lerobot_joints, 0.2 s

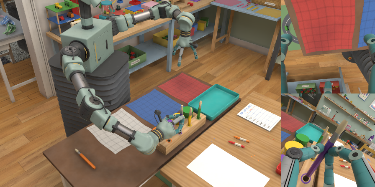R joints 78 46 -105 51 -138 -77 -6, 652 -258 158, 38 92 0, 92 -38 2, 7, tips 0 -17 146, 5 6 144, -6 6 143. L joints 105 42 -95 93 -117 116 -77, 518 231 204, 0 0 -100, 0 -100 0, 142, tips 0 82 147, 71 -41 147, -71 -41 147. Torso joints 261. Base. Camera 869 -1228 1009, -32 74 -59, 92 39 -1
{"right_j1.pos": 77.5, "right_j2.pos": 46.2, "right_j3.pos": -105.2, "right_j4.pos": 51.3, "right_j5.pos": -137.8, "right_j6.pos": -77.3, "right_j7.pos": -6.1, "right_grip.pos": 5, "right_thumb_x.pos": 0.0, "right_thumb_y.pos": -17.5, "right_thumb_z.pos": 146.4, "right_index_x.pos": 5.1, "right_index_y.pos": 6.0, "right_index_z.pos": 143.5, "right_middle_x.pos": -6.1, "right_middle_y.pos": 6.0, "right_middle_z.pos": 143.4, "left_j1.pos": 105.2, "left_j2.pos": 41.6, "left_j3.pos": -95.0, "left_j4.pos": 93.2, "left_j5.pos": -116.6, "left_j6.pos": 115.6, "left_j7.pos": -76.9, "left_grip.pos": 100, "left_thumb_x.pos": 0.0, "left_thumb_y.pos": 82.0, "left_thumb_z.pos": 146.6, "left_index_x.pos": 71.1, "left_index_y.pos": -41.0, "left_index_z.pos": 146.5, "left_middle_x.pos": -71.1, "left_middle_y.pos": -41.0, "left_middle_z.pos": 146.5, "t1.pos": 260.8, "forward.pos": 0.0, "left.pos": 0.0, "turn_left.pos": 0.0}

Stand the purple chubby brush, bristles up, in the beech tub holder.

{"right_j1.pos": 76.2, "right_j2.pos": 45.4, "right_j3.pos": -104.7, "right_j4.pos": 49.6, "right_j5.pos": -137.1, "right_j6.pos": -78.6, "right_j7.pos": -6.4, "right_grip.pos": 0, "right_thumb_x.pos": 0.0, "right_thumb_y.pos": -0.2, "right_thumb_z.pos": 137.8, "right_index_x.pos": -8.7, "right_index_y.pos": -5.0, "right_index_z.pos": 133.3, "right_middle_x.pos": 7.3, "right_middle_y.pos": -4.2, "right_middle_z.pos": 133.6, "left_j1.pos": 105.2, "left_j2.pos": 41.6, "left_j3.pos": -95.0, "left_j4.pos": 93.2, "left_j5.pos": -116.6, "left_j6.pos": 115.6, "left_j7.pos": -76.9, "left_grip.pos": 100, "left_thumb_x.pos": 0.0, "left_thumb_y.pos": 82.0, "left_thumb_z.pos": 146.6, "left_index_x.pos": 71.1, "left_index_y.pos": -41.0, "left_index_z.pos": 146.5, "left_middle_x.pos": -71.1, "left_middle_y.pos": -41.0, "left_middle_z.pos": 146.5, "t1.pos": 260.9, "forward.pos": 0.1, "left.pos": 0.1, "turn_left.pos": 0.0}
